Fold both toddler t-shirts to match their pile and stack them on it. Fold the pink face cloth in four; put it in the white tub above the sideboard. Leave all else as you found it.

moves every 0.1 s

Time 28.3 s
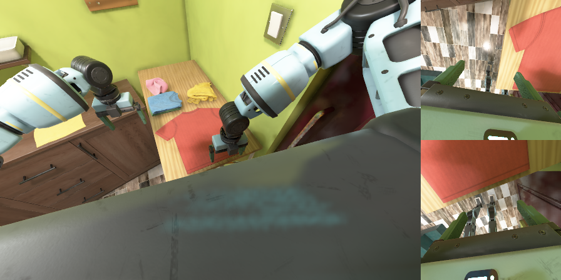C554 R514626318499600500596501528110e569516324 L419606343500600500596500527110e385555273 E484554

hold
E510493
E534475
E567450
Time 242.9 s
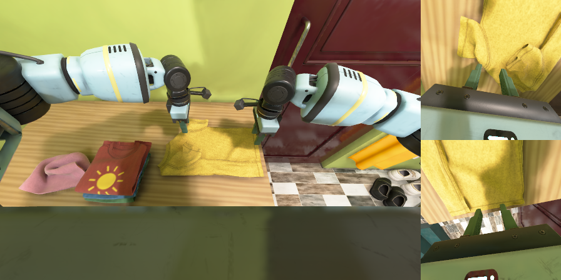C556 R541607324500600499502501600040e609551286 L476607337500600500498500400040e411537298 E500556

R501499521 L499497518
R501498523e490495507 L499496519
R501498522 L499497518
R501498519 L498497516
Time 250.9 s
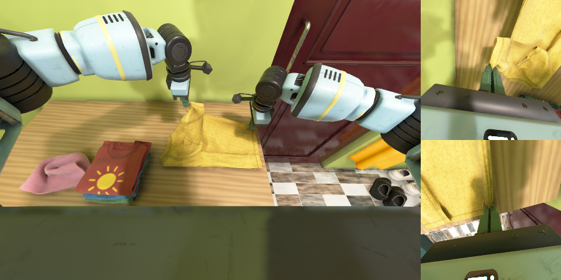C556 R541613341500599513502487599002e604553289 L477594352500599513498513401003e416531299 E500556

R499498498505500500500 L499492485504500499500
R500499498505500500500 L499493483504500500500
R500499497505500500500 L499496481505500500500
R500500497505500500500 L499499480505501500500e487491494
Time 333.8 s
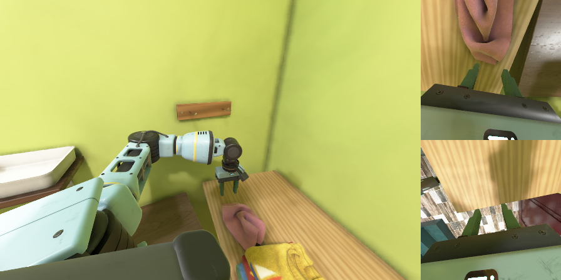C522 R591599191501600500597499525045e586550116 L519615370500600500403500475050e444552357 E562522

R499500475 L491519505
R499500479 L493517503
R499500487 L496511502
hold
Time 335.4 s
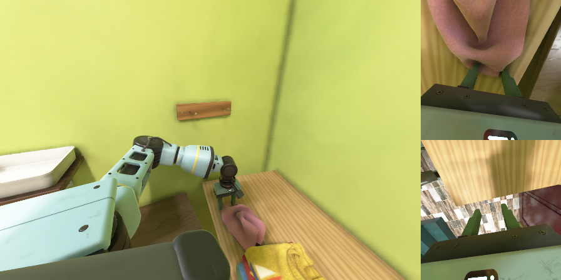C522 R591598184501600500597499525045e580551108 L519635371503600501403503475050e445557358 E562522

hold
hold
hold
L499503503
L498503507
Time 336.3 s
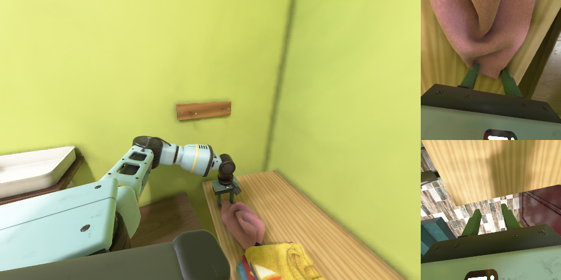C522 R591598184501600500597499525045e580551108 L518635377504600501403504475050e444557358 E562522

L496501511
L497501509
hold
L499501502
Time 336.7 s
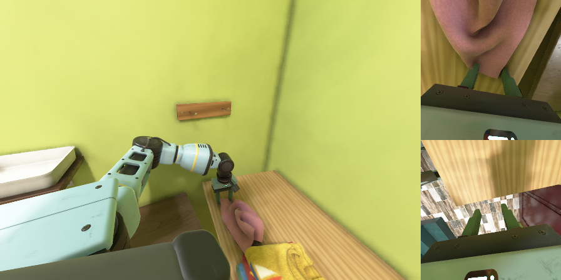C522 R591598184501600500597499525045e580551108 L517635380504600501403504475050e444557358 E562522

hold
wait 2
L500501500501500500490
L500501500501500499490
L500501500500500499490
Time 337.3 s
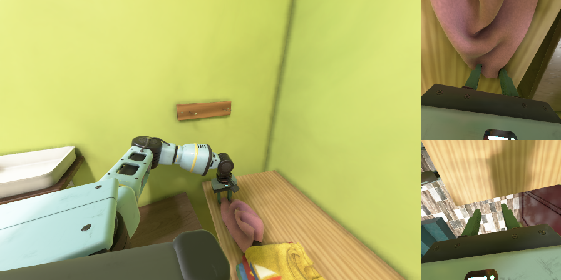C522 R591598184501600500597499525045e580551108 L517635380505600502403505476037e443557358 E562522

R500500500 L499502501
hold
L499501500
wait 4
L499502500500500500490
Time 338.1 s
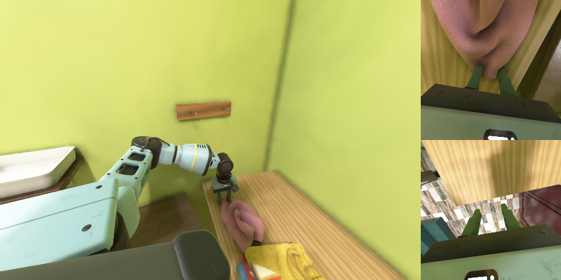C522 R591598184501600500597499525045e580551108 L517635380506600502403506476034e443557358 E562522

L499502500500500499500
L498501500500500499500
L498501500501500499497
hold
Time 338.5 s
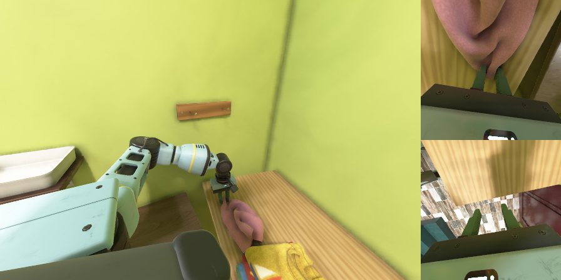C522 R591598184501600500597499525045e580551108 L517635380508600503403508476022e442557357 E562522

hold
hold
L499501500500500500490
L499501500500500499490
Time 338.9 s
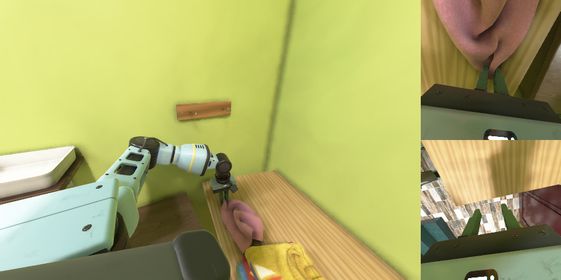C522 R591598184501600500597499525045e580551108 L517635380509600503403509476013e441557357 E562522

L499502500500500499500
L499502500500500499500
hold
L499501500
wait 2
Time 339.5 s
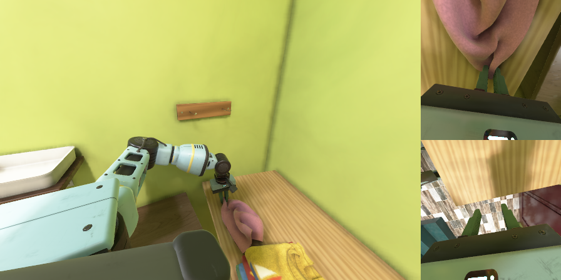C522 R591598184501600500597499525045e580551108 L517635380510599503403511476013e440558357 E562522

L499501500500500500494
L499501500500500500494
L499502500500499500495
L499502500500499500495
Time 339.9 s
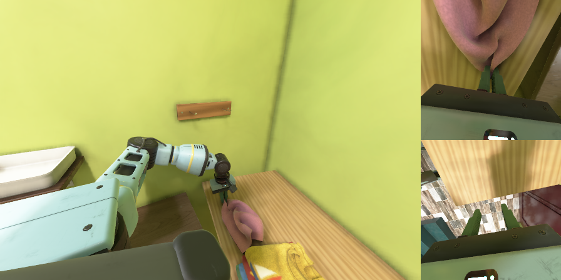C522 R591598184501600500597499525045e580551108 L517635380511599503404511475005e440558357 E562522

hold
hold
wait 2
L501494500499500501500
L502486499
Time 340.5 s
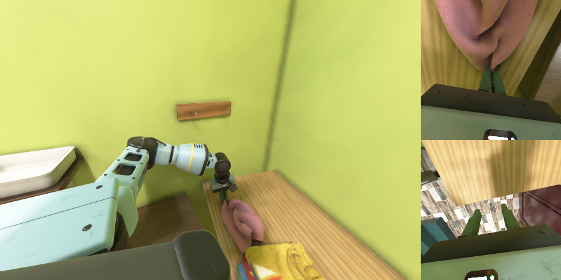C522 R591598184501600499597499525045e580551108 L517633379510599502404510475004e440557357 E562522

L504480499500500501500
L504477498
L505475498
L505474498500500501500
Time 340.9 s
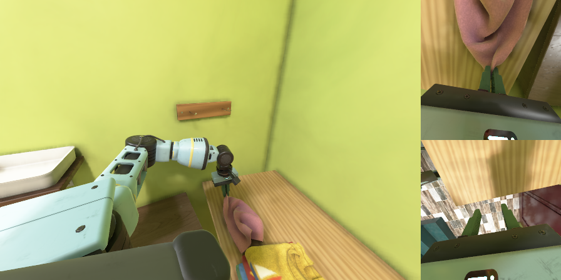C522 R591598184501600500597499525045e580551108 L519623379509600503404510475004e440556357 E562522

L506473497
L507472496
L508469496
L509467495e506491502
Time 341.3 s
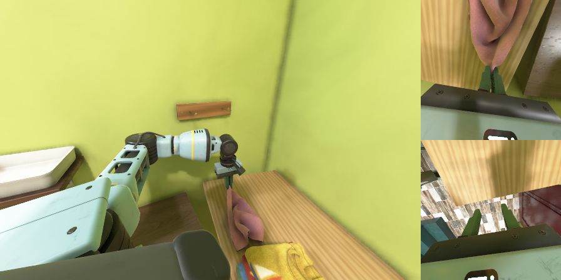C522 R591598184501600499597499525045e580551108 L522611377509600503404509475004e441554357 E562522

L511466494e509489502
L512465493e510489502
L512465493
L512464493
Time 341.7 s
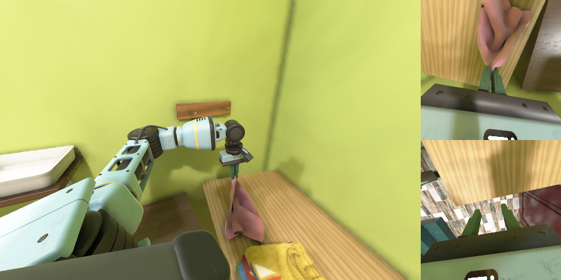C522 R590598184501600499597499525045e580551108 L526595374509600503403509476004e445549358 E562522

L512464493
L513464493
L513465493500499499500
L513465493500498499500
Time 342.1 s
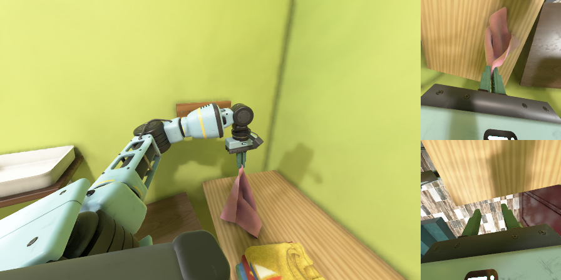C522 R590598184501600499597499525045e580551108 L532579371509600503404510475004e452544358 E562522

L514466493500497499500e515483498
L514466493500497498500
L514466493500498498500
L514467494500498498500
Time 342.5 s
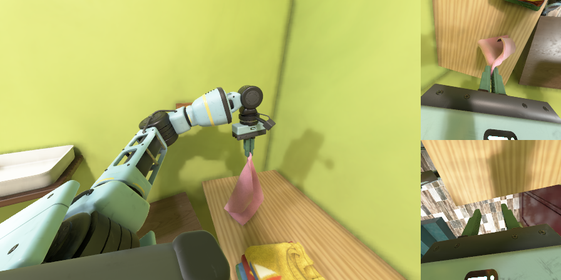C522 R590597184501600499597499525045e580551107 L538564368512599503405512471004e458537357 E562522

L514469495500497499500
L514470495500497499500
L514470495500498498500
L513472495500498498500
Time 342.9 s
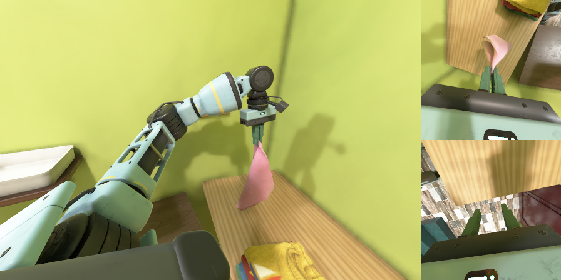C522 R590597184501600499597499525045e579551107 L543551366514599503406514468004e466531355 E562522

L513473496500497498500
L513474497500496498500e515485493
L513476498500496497500e513485493
L512478498501496497500e513486493
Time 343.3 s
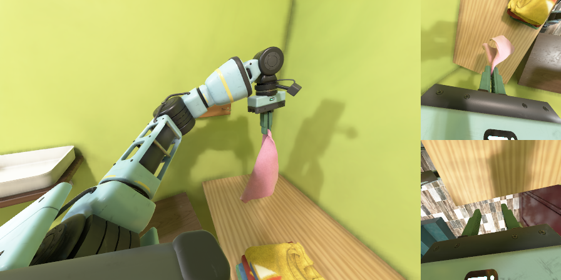C522 R590598184501600500597499525045e580551108 L549542364516599504408516464004e473525352 E562522

L511480498501496498500e513487492
L511480498500497498500
L511481499500497498500
L510483499500497498500
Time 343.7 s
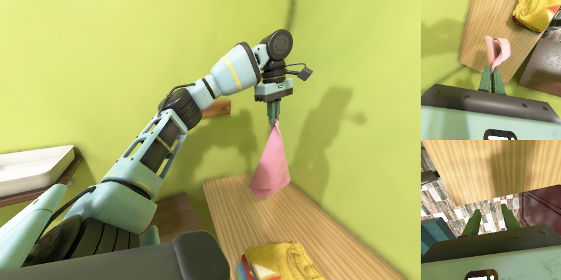C522 R590598184501600499597499525045e579551107 L554532363519598505411519459004e478520349 E562522

L509486499500497498500
L508487500
L505492500500499499500
hold
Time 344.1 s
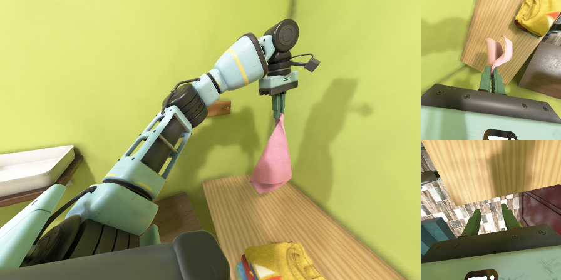C522 R590598184501600500597499525045e579551108 L556528363520598505412521457004e483517346 E562522

hold
hold
hold
hold
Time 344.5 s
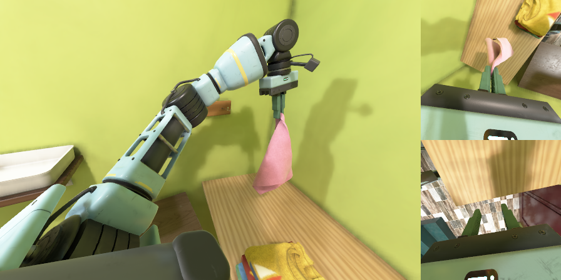C522 R590598184501600500597499525045e579551107 L556528363520598505412521457004e482517346 E562522

hold
hold
hold
hold
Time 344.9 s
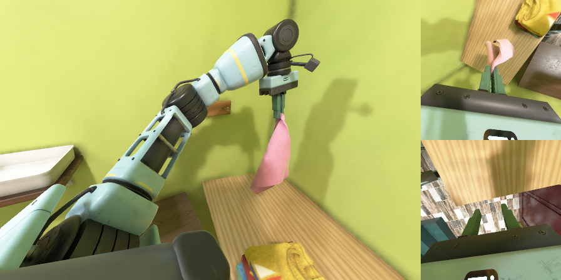C522 R590598184501600500597499525045e579551107 L556528363520598505412521457004e483517346 E562522

hold
hold
hold
hold
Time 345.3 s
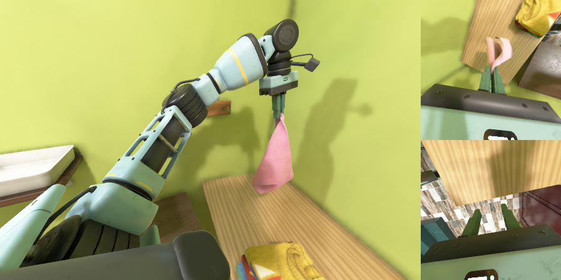C522 R590598184501600500597499525045e579551107 L556528363520598505412521457004e482517346 E562522

hold
hold
hold
hold
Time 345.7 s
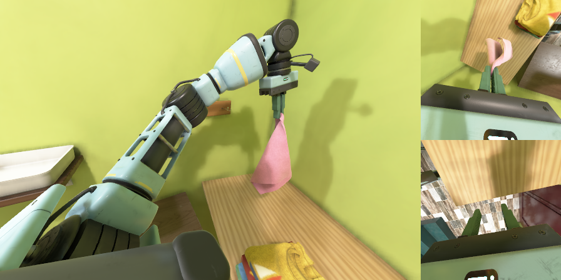C522 R590598184501600500597499525045e579551107 L556528363520598505412521457004e482517346 E562522

hold
hold
hold
hold
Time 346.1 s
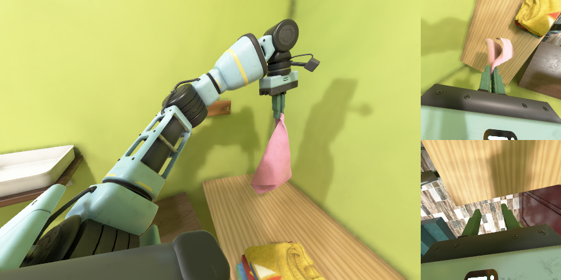C522 R590598184501600500597499525045e579551107 L556528363520598505412521457004e482517346 E562522

hold
hold
hold
hold
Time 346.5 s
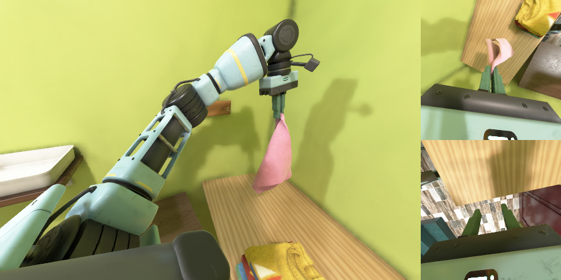C522 R590598184501600500597499525045e579551107 L556528363520598505412521457004e482517346 E562522

hold
hold
hold
hold
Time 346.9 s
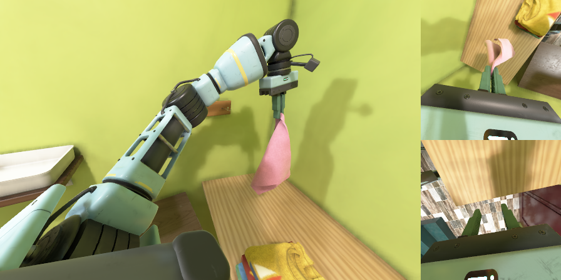C522 R590598184501600500597499525045e579551107 L556528363520598505412521457004e482517346 E562522

hold
hold
hold
hold
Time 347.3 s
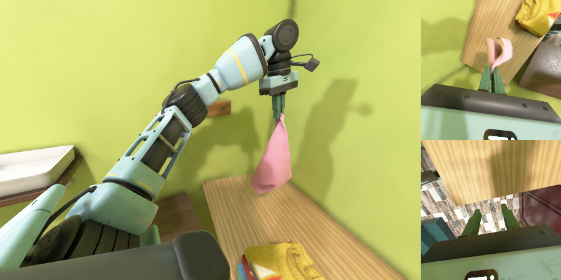C522 R590598184501600500597499525045e579551107 L556528363520598505412521457004e482517346 E562522

hold
hold
hold
hold
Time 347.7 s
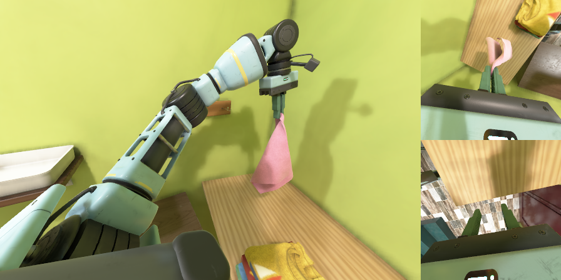C522 R590598184501600500597499525045e579551107 L556528363520598505412521457004e482517346 E562522

hold
hold
hold
hold
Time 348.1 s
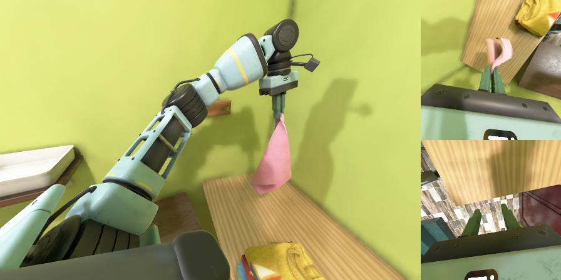C522 R590598184501600500597499525045e579551107 L556528363520598505412521457004e482517346 E562522

hold
hold
hold
hold
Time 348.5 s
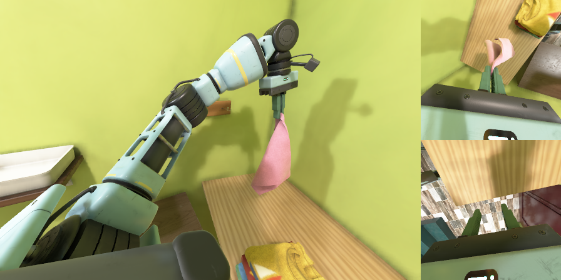C522 R590598184501600500597499525045e579551107 L556528363520598505412521457004e482517346 E562522

hold
hold
hold
hold
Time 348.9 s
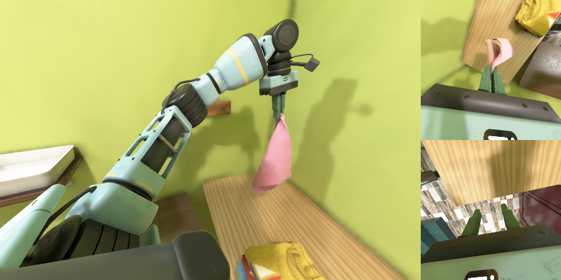C522 R590598184501600500597499525045e579551107 L556528363520598505412521457004e482517346 E562522

hold
hold
hold
hold
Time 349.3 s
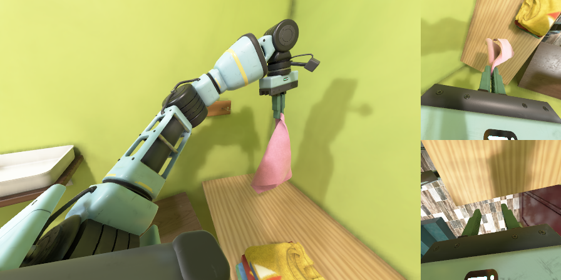C522 R590598184501600500597499525045e579551107 L556528363520598505412521457004e482517346 E562522

hold
hold
hold
hold
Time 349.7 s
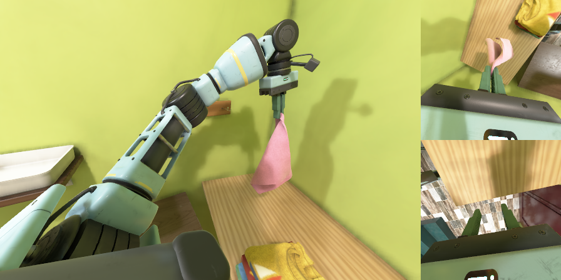C522 R590598184501600500597499525045e579551107 L556528363520598505412521457004e482517346 E562522

hold
hold
hold
hold
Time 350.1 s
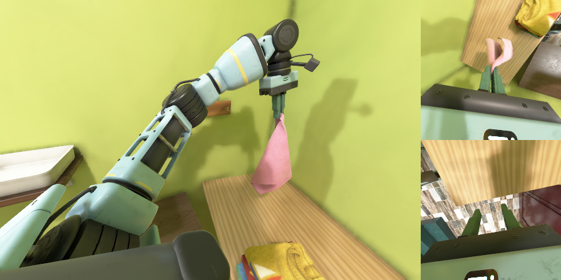C522 R590598184501600500597499525045e579551107 L556528363520598505412521457004e482517346 E562522

hold
hold
B500498497
B499492486
L500499499 B498484470
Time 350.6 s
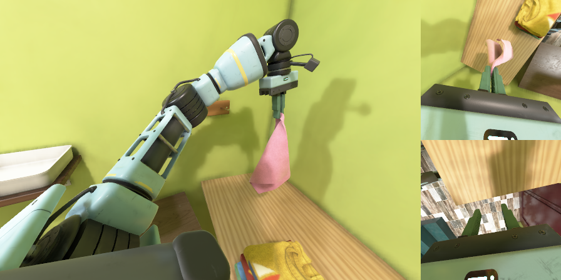C522 R590597183501600499597499525045e580551107 L556528363521598505412521457004e483517345 E562522

B497477456
B497472448
B496471447
B497474452
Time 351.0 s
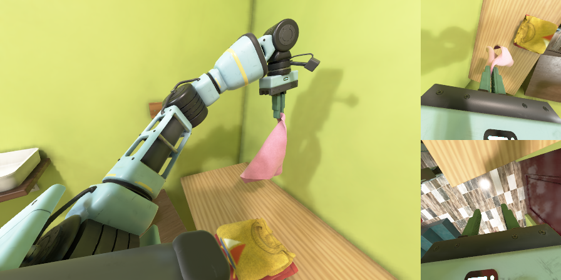C522 R590598184501600500597499525045e579551108 L556527363520598505412520457004e482517346 E562522

B497480462
B498488476
hold
hold
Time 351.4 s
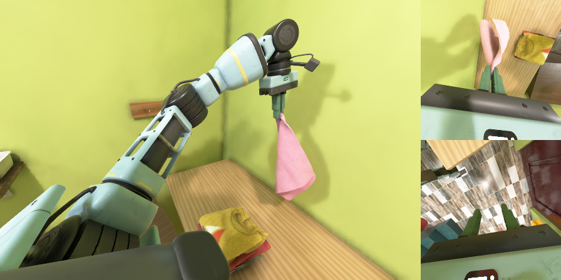C522 R590598184501600500597499525045e579551108 L556527363520598506412521456004e482517347 E562522

hold
hold
hold
hold
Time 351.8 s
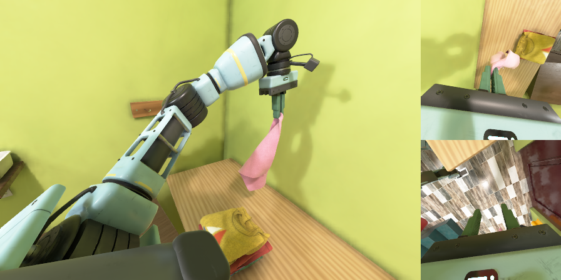C522 R590598184501600500597499525045e579551108 L556527363520598505412521456004e482517346 E562522

hold
hold
hold
hold
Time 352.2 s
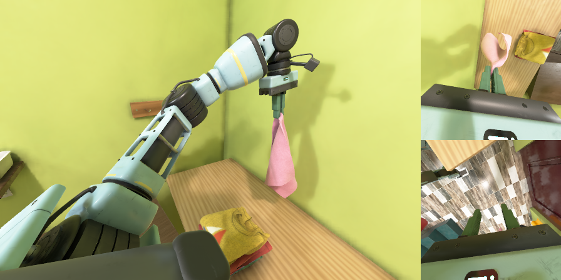C522 R590598184501600499597499525045e579551107 L556527363520598505412521456004e482517346 E562522

E488503
E463509
E429516
E397523
